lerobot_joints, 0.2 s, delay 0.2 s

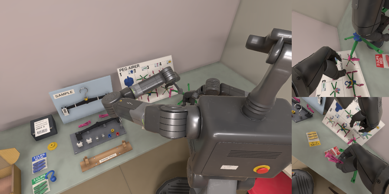R joints 55 16 -72 112 40 -81 48, 366 79 956, -12 4 -99, 78 62 -7, 2, tips 15 36 124, 15 60 126, 7 45 62, -10 43 56, -22 42 51. L joints 54 50 -59 119 38 -67 7, 498 181 1014, 39 27 -88, -67 74 -7, 21, tips 15 -22 124, 15 -72 126, 7 -43 74, -10 -40 66, -21 -39 59. Torso joints 370. Base. Camera -364 306 1709, 73 2 -68, 4 -100 1
{"right_j1.pos": 55.3, "right_j2.pos": 16.3, "right_j3.pos": -71.7, "right_j4.pos": 112.0, "right_j5.pos": 40.4, "right_j6.pos": -80.7, "right_j7.pos": 47.9, "right_grip.pos": 2, "right_thumb_x.pos": 15.2, "right_thumb_y.pos": 35.7, "right_thumb_z.pos": 124.4, "right_index_x.pos": 15.4, "right_index_y.pos": 60.5, "right_index_z.pos": 126.1, "right_middle_x.pos": 6.7, "right_middle_y.pos": 45.5, "right_middle_z.pos": 62.2, "right_ring_x.pos": -10.1, "right_ring_y.pos": 43.4, "right_ring_z.pos": 55.7, "right_little_x.pos": -22.0, "right_little_y.pos": 42.2, "right_little_z.pos": 50.7, "left_j1.pos": 54.3, "left_j2.pos": 50.0, "left_j3.pos": -58.8, "left_j4.pos": 118.8, "left_j5.pos": 37.7, "left_j6.pos": -66.5, "left_j7.pos": 7.4, "left_grip.pos": 21, "left_thumb_x.pos": 14.8, "left_thumb_y.pos": -21.9, "left_thumb_z.pos": 124.2, "left_index_x.pos": 14.7, "left_index_y.pos": -71.7, "left_index_z.pos": 125.5, "left_middle_x.pos": 6.5, "left_middle_y.pos": -43.3, "left_middle_z.pos": 74.2, "left_ring_x.pos": -9.6, "left_ring_y.pos": -39.9, "left_ring_z.pos": 65.6, "left_little_x.pos": -21.4, "left_little_y.pos": -39.1, "left_little_z.pos": 59.1, "t1.pos": 370.2, "forward.pos": 0.0, "left.pos": 0.0, "turn_left.pos": 0.0}

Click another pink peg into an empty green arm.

{"right_j1.pos": 61.0, "right_j2.pos": 23.3, "right_j3.pos": -62.0, "right_j4.pos": 99.9, "right_j5.pos": 67.1, "right_j6.pos": -76.0, "right_j7.pos": 22.5, "right_grip.pos": 0, "right_thumb_x.pos": 16.1, "right_thumb_y.pos": 47.8, "right_thumb_z.pos": 120.7, "right_index_x.pos": 17.4, "right_index_y.pos": 47.2, "right_index_z.pos": 122.0, "right_middle_x.pos": 6.7, "right_middle_y.pos": 45.5, "right_middle_z.pos": 62.2, "right_ring_x.pos": -10.4, "right_ring_y.pos": 42.8, "right_ring_z.pos": 55.9, "right_little_x.pos": -21.5, "right_little_y.pos": 41.8, "right_little_z.pos": 51.0, "left_j1.pos": 52.3, "left_j2.pos": 59.4, "left_j3.pos": -57.4, "left_j4.pos": 128.8, "left_j5.pos": 45.1, "left_j6.pos": -52.8, "left_j7.pos": -4.2, "left_grip.pos": 21, "left_thumb_x.pos": 15.0, "left_thumb_y.pos": -22.1, "left_thumb_z.pos": 124.9, "left_index_x.pos": 14.5, "left_index_y.pos": -71.8, "left_index_z.pos": 125.5, "left_middle_x.pos": 6.5, "left_middle_y.pos": -43.3, "left_middle_z.pos": 74.4, "left_ring_x.pos": -9.6, "left_ring_y.pos": -39.8, "left_ring_z.pos": 65.6, "left_little_x.pos": -21.2, "left_little_y.pos": -39.1, "left_little_z.pos": 58.8, "t1.pos": 370.2, "forward.pos": -0.1, "left.pos": -0.1, "turn_left.pos": 0.0}
